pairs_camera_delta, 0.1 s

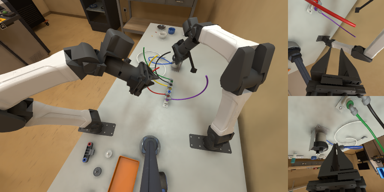R 210 -206 684, -26 11 96, -85 44 -28, 5. L 41 -66 437, 84 35 42, 53 -65 -54, 28. Camera 599, -1 -53 -85

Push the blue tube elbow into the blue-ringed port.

R: position x=-1 y=-2 z=-3 rotation rx=+0.1 ry=-0.5 rz=+0.1 grip=-5 | L: position x=+0 y=+0 z=+0 rotation rx=-0.1 ry=+0.0 rz=-0.1
